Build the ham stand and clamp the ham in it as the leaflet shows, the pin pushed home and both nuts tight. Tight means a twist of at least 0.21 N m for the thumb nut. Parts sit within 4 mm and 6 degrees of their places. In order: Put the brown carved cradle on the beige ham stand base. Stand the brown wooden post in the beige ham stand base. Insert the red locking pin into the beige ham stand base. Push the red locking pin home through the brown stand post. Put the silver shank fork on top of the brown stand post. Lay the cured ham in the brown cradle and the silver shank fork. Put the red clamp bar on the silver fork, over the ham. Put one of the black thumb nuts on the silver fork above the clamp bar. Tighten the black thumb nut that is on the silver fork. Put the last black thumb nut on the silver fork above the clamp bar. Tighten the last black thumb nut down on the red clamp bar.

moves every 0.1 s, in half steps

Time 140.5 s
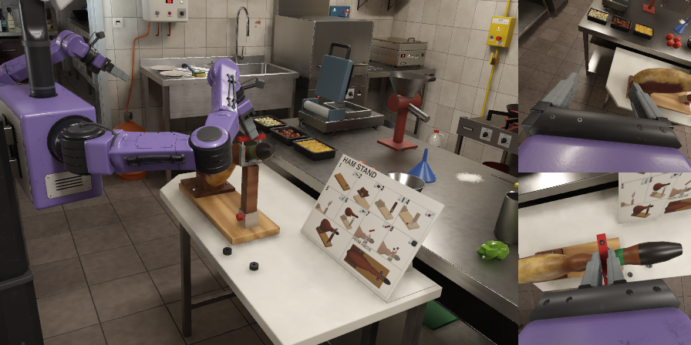C522 R502610587541588524549500413014e479589495 L376588690566558548559500420094e271595635

hold
hold
R500506500
R500512500
R500520500
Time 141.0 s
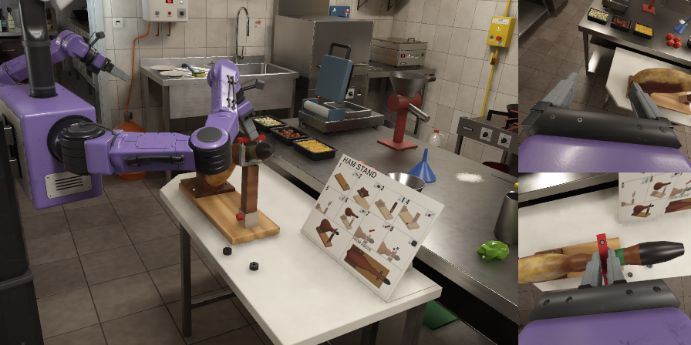C522 R502611588541588524550500413014e479590495 L376588690566558548559500420094e271595635

R500522500500500498500
R500518500
R500514500
hold
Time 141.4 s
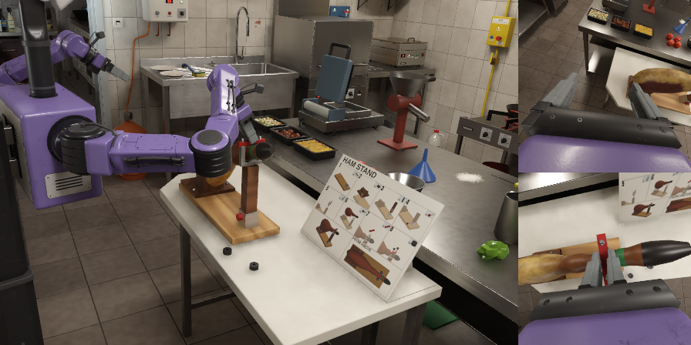C522 R502614588542588524550500413014e479591494 L376588690566558548559500420094e271595635

hold
hold
hold
R502504500500500500515
R502504500500500500511
